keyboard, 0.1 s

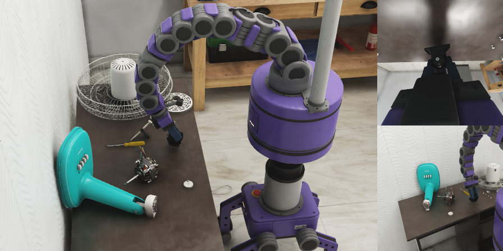R -47 1435 1719, 47 88 4, -25 9 96, 33. Base. Camera 1500, 0 63 78, 100 0 0

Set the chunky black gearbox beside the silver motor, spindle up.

> r2 s4 k2 q1 j3 x32
